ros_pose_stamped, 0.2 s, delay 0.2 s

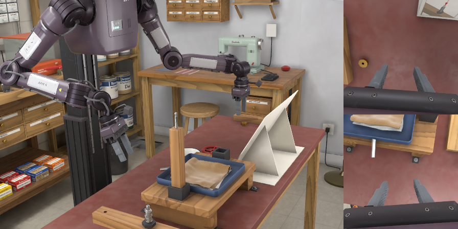R 310 -263 893, 37 10 -92, 25 -97 0, 56. L 417 518 844, 0 0 -100, 0 -100 0, 56. Base. Camera 1197 -1373 1476, -50 81 -30, 85 52 -4
right_pose: {position: {x: 0.3105, y: -0.2634, z: 0.8927}, orientation: {x: -0.973, y: -0.123, z: -0.194, w: 0.026}}
right_gripper: {position: 0.0557}
left_pose: {position: {x: 0.4171, y: 0.5184, z: 0.8435}, orientation: {x: -1.000, y: 0.000, z: -0.002, w: 0.001}}
left_gripper: {position: 0.0561}
base: {forward: 0.0000, left: 0.0000, turn_left: 0.000}

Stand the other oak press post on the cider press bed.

right_pose: {position: {x: 0.3115, y: -0.2585, z: 0.8940}, orientation: {x: -0.973, y: -0.123, z: -0.193, w: 0.024}}
left_pose: {position: {x: 0.4178, y: 0.5233, z: 0.8410}, orientation: {x: -1.000, y: 0.000, z: -0.001, w: -0.002}}
base: {forward: 0.0186, left: 0.0822, turn_left: 0.000}
